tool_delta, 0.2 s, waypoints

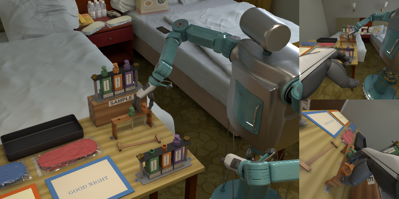R -39 1100 1535, 0 100 0, -95 0 -32, 42, tips 15 19 125, 24 75 126, 7 75 125. L 313 968 985, 38 77 52, 81 0 -59, 58, tips 15 -10 124, 24 -83 125, 7 -83 125. Base. Camera 1220, -1 56 83, 100 1 0

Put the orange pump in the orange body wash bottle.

R500500500500500498498t500503500i500498500m500498500 L500500500501500501501t500500500i500500500m500500500 B500500500
